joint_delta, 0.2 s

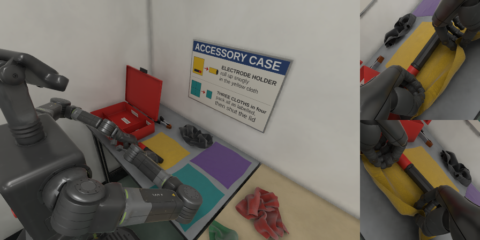R joints 60 25 -86 120 23 -86 75, 385 3 814, 0 0 -100, 96 28 1, 0, tips 17 46 121, 27 54 124, 3 57 124, -13 53 122, -28 55 109. L joints 62 58 -85 128 32 -60 58, 394 157 815, 1 0 -100, -92 40 -1, 0, tips 17 -49 119, 19 -61 125, 4 -52 122, -12 -53 122, -28 -56 109. Torso joints 274. Base. Camera -5 -537 1559, 64 54 -55, 67 -74 5

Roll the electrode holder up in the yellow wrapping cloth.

R499498499495501501499500t503526485i493484492m501491496r500498500l501499500 L498498497495500499499500t503478487i501523491m500504498r500501500l500500500 B500500500
